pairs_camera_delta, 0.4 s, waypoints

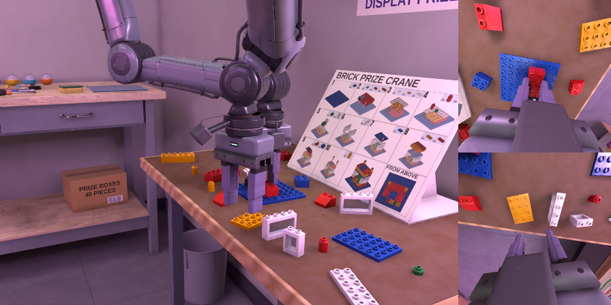R 24 86 739, -1 97 25, 74 18 -65, 46. L 81 59 933, -1 97 26, -90 10 -43, 24. Base. Camera 332, 1 -97 -25

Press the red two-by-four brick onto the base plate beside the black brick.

R: position x=+0 y=+0 z=-1 | L: position x=-1 y=+8 z=+3 rotation rx=+0.2 ry=-0.1 rz=-0.1 grip=-10 | base forward=+0 left=+0 turn_left=+0.0
